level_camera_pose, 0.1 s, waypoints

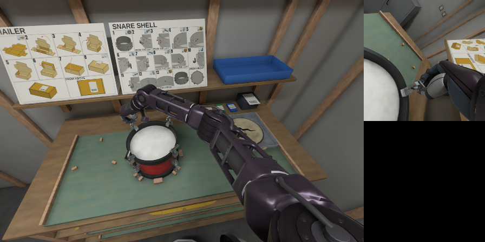R -229 482 467, -7 97 25, -100 -7 0, 4, tips 13 31 104, 20 47 105, 5 47 105, -9 36 47, -18 35 43. Base. Head -22 46. Camera 707, 0 72 69, 100 0 0
R443621367493597525400493500004t500500500i500500500m500500500r500500500l500500500 B500500500 E500500

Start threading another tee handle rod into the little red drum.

R443621367493597524400493500000t501508497i499495498m500496498l501499500 E501500
